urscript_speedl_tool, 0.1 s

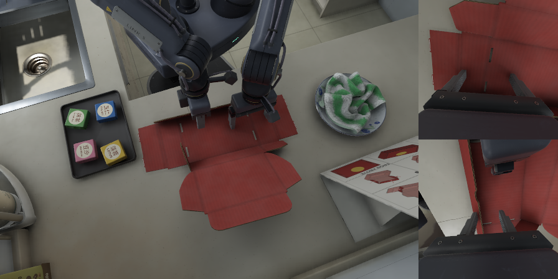R -28 691 329, 3 99 -13, 25 -13 -96, 49. L 122 733 339, 3 99 -10, -95 0 -33, 100. Base. Camera 748, 0 94 35, 100 0 0

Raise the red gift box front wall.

speedl(in_tool([-0.004, 0.050, 0.101, 0.00, 0.00, 0.00]), a=5) # right
rq_move(143) # right
speedl(in_tool([0.000, 0.000, 0.000, 0.00, 0.00, 0.00]), a=5) # left
rq_move(23) # left
set_base([0.000, 0.000, 0.00])
